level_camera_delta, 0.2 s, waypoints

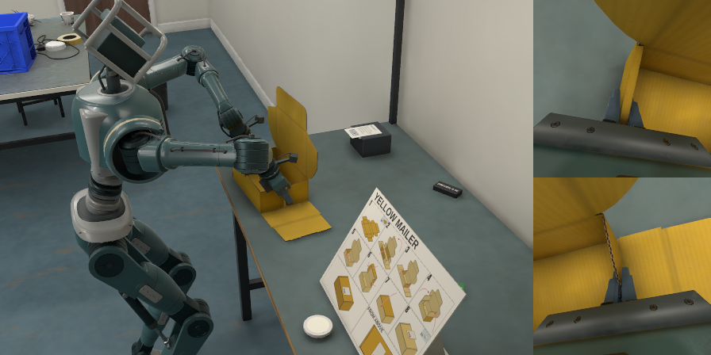R 21 1061 1670, 41 89 17, 38 0 -92, 2. L -71 1055 1897, 39 91 16, 40 -1 -92, 9. Base. Camera 1090, -2 51 86, 100 4 0

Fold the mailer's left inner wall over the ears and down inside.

R492507501501507498498 L503509507499507500492 B500500500
